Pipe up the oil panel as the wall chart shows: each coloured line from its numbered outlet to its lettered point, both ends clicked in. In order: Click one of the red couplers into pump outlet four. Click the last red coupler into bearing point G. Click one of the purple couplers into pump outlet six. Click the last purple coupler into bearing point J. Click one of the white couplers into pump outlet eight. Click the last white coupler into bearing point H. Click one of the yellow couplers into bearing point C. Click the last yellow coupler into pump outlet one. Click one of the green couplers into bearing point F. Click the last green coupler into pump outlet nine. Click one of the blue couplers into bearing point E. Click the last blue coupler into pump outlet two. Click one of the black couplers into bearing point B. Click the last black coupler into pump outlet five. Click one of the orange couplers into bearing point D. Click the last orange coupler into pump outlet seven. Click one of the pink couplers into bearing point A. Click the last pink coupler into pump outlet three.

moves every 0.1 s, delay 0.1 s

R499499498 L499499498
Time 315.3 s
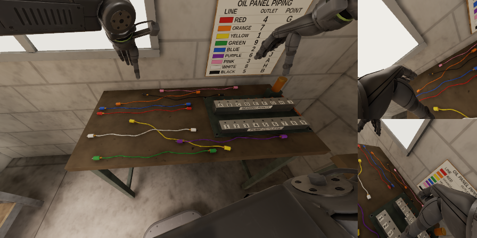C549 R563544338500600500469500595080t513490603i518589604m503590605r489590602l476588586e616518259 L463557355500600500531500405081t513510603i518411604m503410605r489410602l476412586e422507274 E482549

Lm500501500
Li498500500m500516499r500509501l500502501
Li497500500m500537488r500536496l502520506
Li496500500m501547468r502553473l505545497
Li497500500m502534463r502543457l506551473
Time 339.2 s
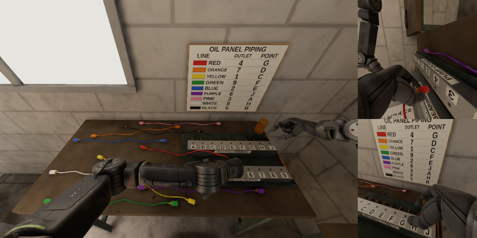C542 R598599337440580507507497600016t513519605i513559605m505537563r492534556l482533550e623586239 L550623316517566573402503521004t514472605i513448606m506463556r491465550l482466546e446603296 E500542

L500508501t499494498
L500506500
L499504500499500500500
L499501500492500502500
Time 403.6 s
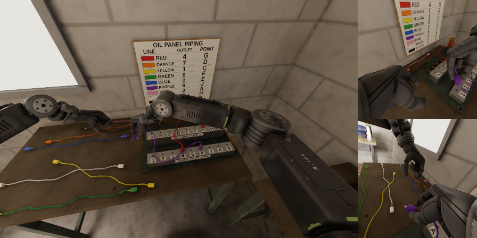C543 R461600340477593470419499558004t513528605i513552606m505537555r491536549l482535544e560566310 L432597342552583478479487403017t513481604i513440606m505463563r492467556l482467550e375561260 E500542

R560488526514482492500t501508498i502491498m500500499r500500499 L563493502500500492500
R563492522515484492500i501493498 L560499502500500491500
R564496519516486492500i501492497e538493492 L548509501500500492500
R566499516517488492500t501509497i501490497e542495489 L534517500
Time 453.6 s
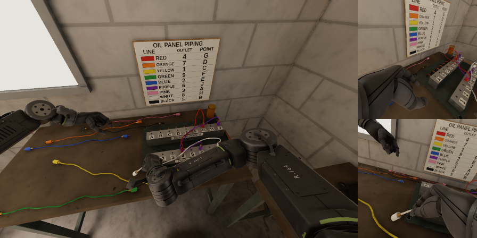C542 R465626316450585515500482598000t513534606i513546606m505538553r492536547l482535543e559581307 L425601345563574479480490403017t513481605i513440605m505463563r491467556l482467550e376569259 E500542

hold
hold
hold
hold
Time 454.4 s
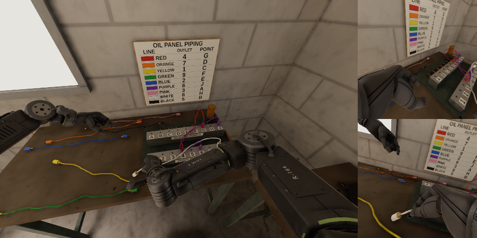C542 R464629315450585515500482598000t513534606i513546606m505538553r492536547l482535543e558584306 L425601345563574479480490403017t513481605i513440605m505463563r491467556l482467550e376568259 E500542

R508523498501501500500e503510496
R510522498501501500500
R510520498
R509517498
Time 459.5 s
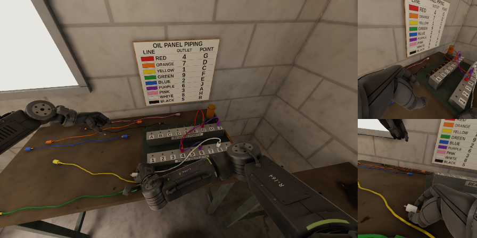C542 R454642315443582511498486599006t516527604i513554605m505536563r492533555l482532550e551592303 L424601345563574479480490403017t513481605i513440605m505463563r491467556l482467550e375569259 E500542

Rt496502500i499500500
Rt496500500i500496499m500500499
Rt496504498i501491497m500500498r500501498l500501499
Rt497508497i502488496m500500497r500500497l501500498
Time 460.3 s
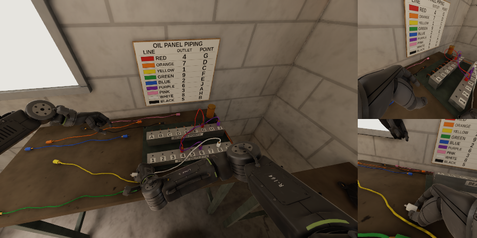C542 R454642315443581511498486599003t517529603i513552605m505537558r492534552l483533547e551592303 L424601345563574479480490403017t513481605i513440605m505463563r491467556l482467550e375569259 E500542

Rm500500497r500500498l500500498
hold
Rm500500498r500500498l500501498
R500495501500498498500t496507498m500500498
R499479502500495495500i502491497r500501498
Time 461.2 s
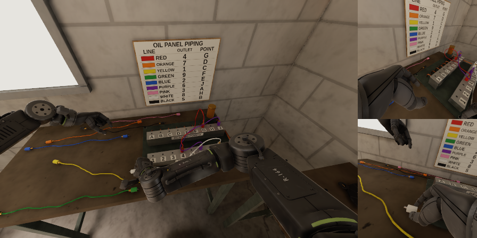C543 R455630317450587504487488598004t513528604i514552605m506538553r492534548l482535543e553577308 L425601345563574479480490403017t513481605i513440605m505463563r491467556l482467550e376568258 E500542

R517441523495479488500t501507498i500494498 L508498498
R522448528494478489500i501492498r500501500 L521496498501500501500
R526456532493478490500t501508498m500500499l500500499 L538493497
R530463536492478491500r500501499 L552490497
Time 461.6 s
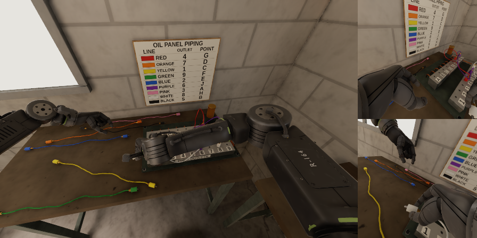C543 R461611324465593488462498593004t514528604i513552605m506537555r491535548l482535544e562556311 L428600345563575479480490403017t513481605i513440605m505463563r491467556l482467550e376569259 E500542

R533468538492478491500 L560488497
R536473538493479490500m500500499 L562487498
R539478536495478490500 L556493498500500499500
R543482533498478489500 L543505499
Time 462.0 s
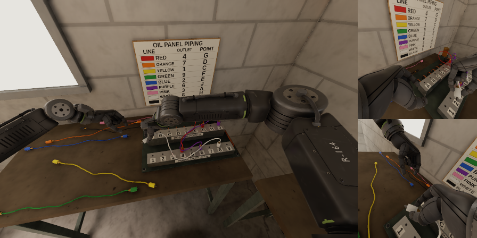C542 R470602336478594474444509582004t515529604i513553605m506537553r491536547l482535543e566548310 L445597344563575479480490403017t513481605i513440605m505463563r491467556l482467550e378570264 E500542

R547487529501478488500 L528513498
R550490525504478488500 L515512498
R553494521507478489500e518498495
R556498518511479490500
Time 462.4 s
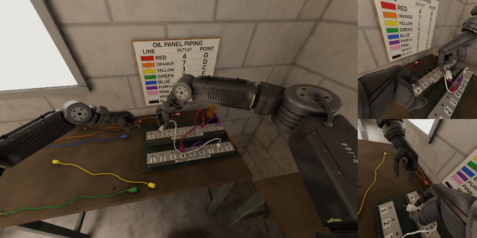C543 R486597346498596471427518566004t515529604i513553605m506537553r491536547l482535543e571548308 L456599344563575479480490403017t513481605i513440605m505463563r491467556l482467550e380573268 E500542

R558502514513480491500t502506498i501494498
R559505511515482492500t501503499i500496499m500500501
R559507510517483493500t500503499i500497499m500500502r500499501l501500501
R558508510518484494500m500500503r500499502l501500502e539504482
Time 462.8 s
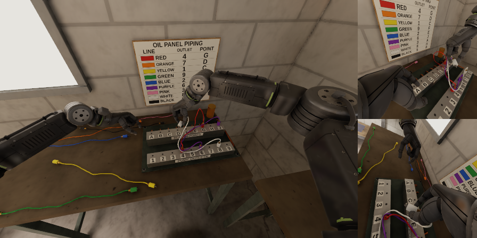C543 R507598353514598488415518549004t516528604i513553605m506537553r491536547l482535543e584548304 L456600344563574479480490403017t513481605i513440605m505463563r491467556l482467550e381573269 E500542

R556508511519484495500r500499502e538505480
R553507513520485496500e537507478 Le501499502
R549507516521486498500e534509478
R544507520521488499500e530513479
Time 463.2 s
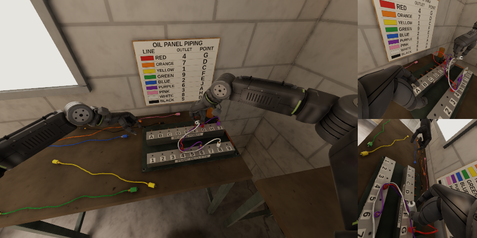C543 R526600358519597513408513536002t515530604i513551604m506537556r492535550l482535545e597550296 L456600344563574479480490403017t513481605i513440605m505463563r491467556l482467550e380573269 E500542

R538507524522489501500t498501500i500498500m500500501r500500501l500499501e524514482
R531508527523490502500t497497501i499502501m499499507r500499506l500498505
R525510527523490503500t498500501i500499501
R519514524523489503500t499502501i500498501
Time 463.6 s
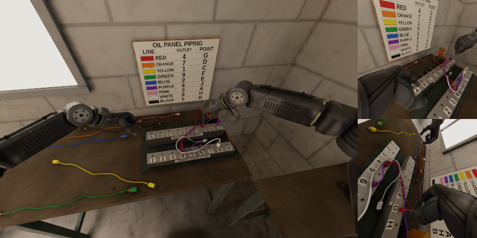C543 R537603366515592536404505527000t514531604i513550605m506537558r492534552l482533547e603554292 L456600344563575479480490403017t513481605i513440605m505463563r491467556l482467550e380573269 E500542

R515518519522488502500i501496500
R511522514521486501500t500504500i501495500
R508518508516489500500t500505500i501495500
Ri500495500
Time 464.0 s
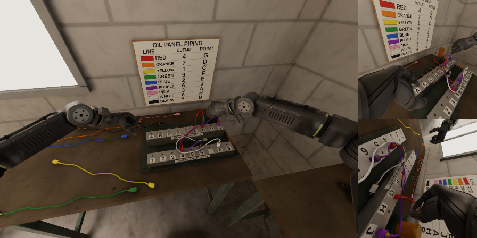C543 R542609375505578562401497512000t513533604i514546606m505536563r492534555l482532550e607563288 L456600344563575479480490403017t513481605i513440605m505463563r491467556l482467550e380573269 E500542

Rt500503499i500496499
Rt501509497i502490497m500500498r500500498l500501499
Rt500507498i501493498m501500497l501500498
Rt501506498i501494498r500500497l501500498
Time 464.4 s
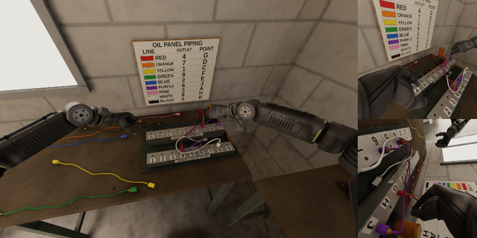C543 R543611376503575566400497508000t513535604i515544606m505536562r492534554l482533549e608564287 L456600344563575479480490403017t513481605i513440605m505463563r491467556l482467550e380573269 E500542

R497498497499504502500t501503499i500496499m500500499r500500499
R492496494497512505500t500495499i499505500m500500501r500500501l500500501
R486493490496520509500t500487500i498515501m500500502
R480491486496526513500t500485500i499517500m500500502r500500502
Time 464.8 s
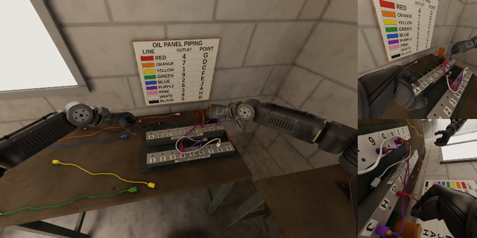C543 R541610375505576564401494515000t512532604i514544606m505536560r492534554l482533548e608563287 L456600344563575479480490403017t513481605i513440605m505463563r491467556l482467550e380573269 E500542

R477488484497529516500t500489500i499512499l500500501
R475487483498531518500
R476487483497532519500
R478489483493532519500
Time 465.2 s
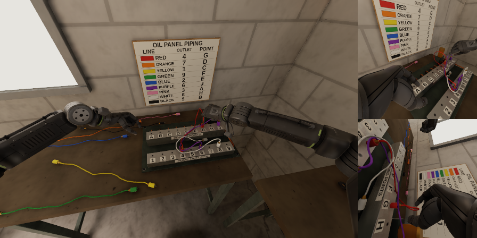C542 R534607370512581558414480546015t512519604i513559606m505536562r492534555l482533550e607570287 L456600344563575479480490403017t513481605i513440605m505463563r491467556l482467550e380573269 E500542

R480493483488530519500
R484497484482527518500
R488501485478523519500
R491504486475519519500
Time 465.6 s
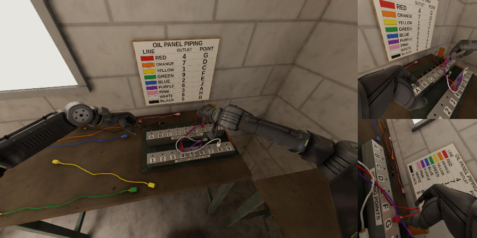C542 R528605364511591541440473575016t512519604i513559606m505536562r492534555l482533550e602575290 L456600344563575479480490403017t513481605i513440605m505463563r491467556l482467550e380573269 E500542

R494507488474516520500
R496510489475516521500
R496513490477516523500e499507498
R496516491479518524500
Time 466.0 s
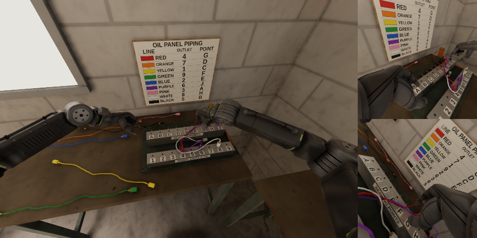C543 R525608360496599515459484590016t512519604i513559606m505536562r492534555l482533550e600576291 L456600344563575479480490403017t513481605i513440605m505463563r491467556l482467550e380573269 E500542

R496519492483518524500
R496521493486518522500
R496521494491516518500
R496518495495513514500
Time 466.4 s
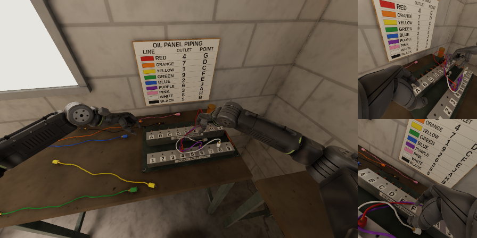C543 R523614357470595498482497598016t512519604i513559606m505536562r492534555l482533550e601581289 L456600344563575479480490403017t513481605i513440605m505463563r491467556l482467550e380573269 E500542

R497513497498509509500
hold
hold
hold
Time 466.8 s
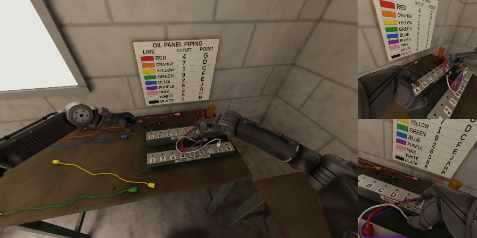C542 R521619356458591498494500600016t512519604i513559606m505536562r492534555l482533550e601586286 L456600344563575479480490403017t513481605i513440605m505463563r491467556l482467550e380573269 E500542

hold
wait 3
R497509499t500502500i500498500
R493518498t501506499i501493499m500500499r500500499
R490525498t500502500i500497500m500500501r500500501
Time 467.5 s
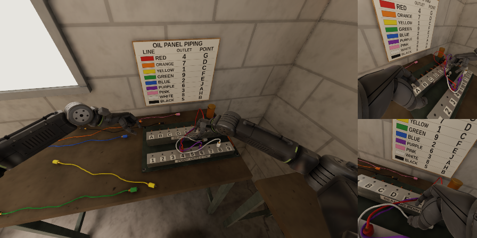C542 R520622356458591498494500600013t513521604i513557605m505536562r492534555l482533550e600587286 L456600344563575479480490403017t513481605i513440605m505463563r491467556l482467550e380573269 E500542

R489525498t500503499i500496499m500500501r500500501
R490522499t501508499i501492498m500500499r500500499l500500499
R492517498t500500501i500501500m500501500r499500500l500500501
R495510499r499500500
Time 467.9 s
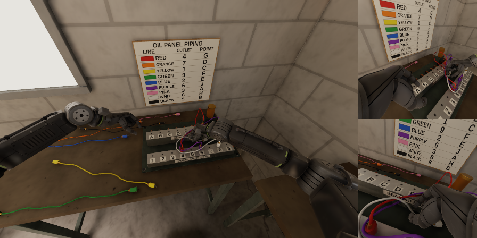C543 R516629355458591497494500600004t513527604i514551604m505536562r492534555l482533549e597591286 L456600344563575479480490403017t513481605i513440605m505463563r491467556l482467550e380573269 E500542

Rt499496501m500500501r500500501l500500501
R500501499
hold
hold
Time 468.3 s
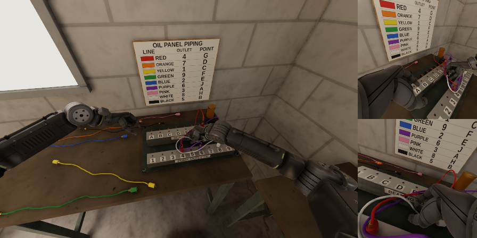C543 R516631355458591498494500600011t513523605i513555605m505537563r492534556l482533550e596592286 L456600344563575479480490403017t513481605i513440605m505463563r491467556l482467550e380573269 E500542

hold
Rt500506500i500496500
hold
Rt500506500i500496500
Rt500506500i500496500
Rt500505500i500496500
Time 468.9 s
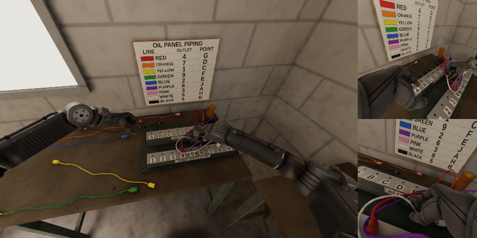C543 R516631355458591498494500600002t513529605i513551605m505537563r492534556l482533550e596592286 L456600344563575479480490403017t513481605i513440605m505463563r491467556l482467550e380573269 E500542

Rt500505500i501495500
Rt500506499i501495500
Rt500506500i501495500
Rt500506500i501495500
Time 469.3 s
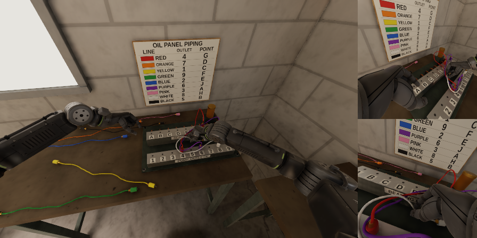C543 R516631355458591498494500600000t513534605i514547606m505536563r492534556l482533550e596592286 L456600344563575479480490403017t513481605i513440605m505463563r491467556l482467550e380573269 E500542

Rt500507499i501493499
Ri501492498
Rt500510497i501492497r500500499l501500499
Rt501516495i502486495m500500498r500500498l501500498
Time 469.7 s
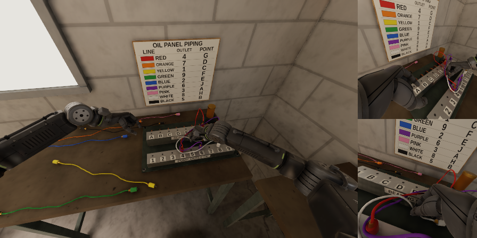C543 R516631355458591498494500600000t513535606i514546606m505537562r492534556l482533550e596592286 L456600344563575479480490403017t513481605i513440605m505463563r491467556l482467550e380573269 E500542

Rt502521492i503481492m500500497r500500497
Rt502521492i503480492l501500498
Rm500500497r500500498l501500498
Rr500500498
